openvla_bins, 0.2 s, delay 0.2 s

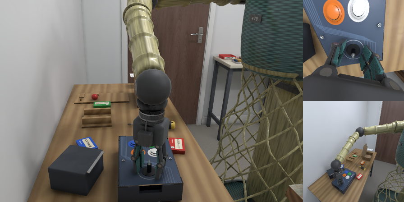R -6 179 656, -4 92 39, 93 17 -32, 48. Base. Camera 495, 3 -92 -38

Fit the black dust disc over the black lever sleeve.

128 118 124 128 128 128 109 128 128 128
